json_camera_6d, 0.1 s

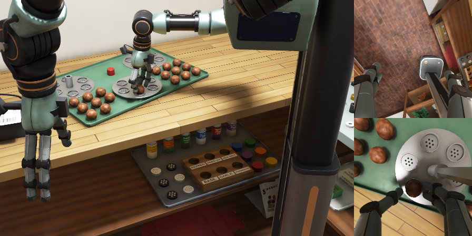R -133 -115 1540, -10 82 57, 43 -48 77, 40, tips 0 -29 146, 12 28 147, -12 28 147. L -217 81 763, 1 85 52, 9 -52 85, 126, tips 0 75 145, 12 -74 147, -12 -74 147. Base. Camera 1620, -1 -85 -52
{"right": {"position": [-0.133, -0.115, 1.540], "rotation": [-0.899, -0.320, 0.298, 0.425, -0.479, 0.768], "gripper": 0.040, "thumb": [0.000, -0.029, 0.146], "index": [0.012, 0.028, 0.147], "middle": [-0.012, 0.028, 0.147]}, "left": {"position": [-0.217, 0.081, 0.763], "rotation": [-0.996, -0.043, 0.084, 0.094, -0.523, 0.847], "gripper": 0.126, "thumb": [0.000, 0.075, 0.145], "index": [0.012, -0.074, 0.147], "middle": [-0.012, -0.074, 0.147]}, "base": [0.000, 0.000, 0.000]}

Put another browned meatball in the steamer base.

{"right": {"position": [-0.143, -0.140, 1.517], "rotation": [-0.907, -0.305, 0.290, 0.409, -0.479, 0.776], "gripper": 0.044, "thumb": [0.000, -0.031, 0.146], "index": [0.012, 0.030, 0.147], "middle": [-0.012, 0.030, 0.147]}, "left": {"position": [-0.217, 0.081, 0.763], "rotation": [-0.996, -0.044, 0.083, 0.094, -0.523, 0.847], "gripper": 0.126, "thumb": [0.000, 0.075, 0.145], "index": [0.012, -0.074, 0.147], "middle": [-0.012, -0.074, 0.147]}, "base": [0.000, 0.000, 0.000]}
